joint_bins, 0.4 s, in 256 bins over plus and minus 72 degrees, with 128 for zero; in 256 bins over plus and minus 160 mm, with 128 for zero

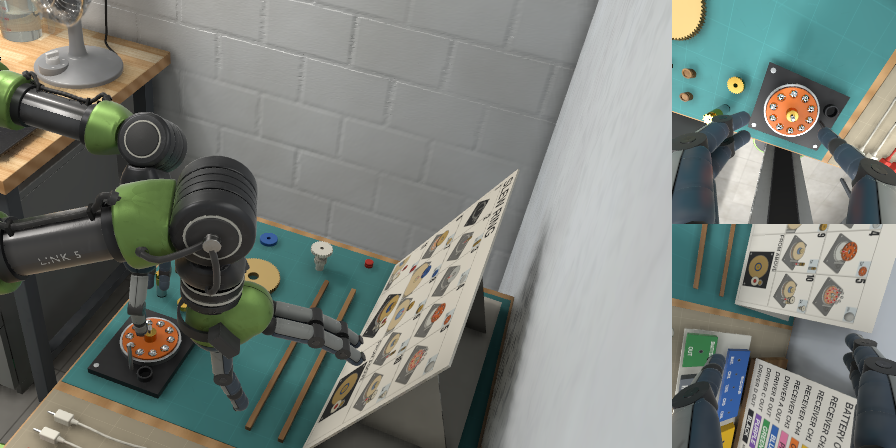R joints -17 20 88 0 -109 0, 639 -48 234, 59 19 -78, 75 23 62, 126, tips 0 -75 146, 12 74 147, -12 74 147. L joints -3 -14 102 40 -79 100, 383 133 83, 0 -1 -100, 20 -98 1, 74, tips 0 46 146, 12 -45 147, -12 -45 147. Torso joints 839. Camera 736 -551 854, -11 77 -62, 97 23 11

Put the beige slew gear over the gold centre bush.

128 128 128 128 128 128 255 128 128 128 128 128 128 128 128 128 148 139 118 128 116 115 163 128 128 128 128 128 128 128 128 128 128
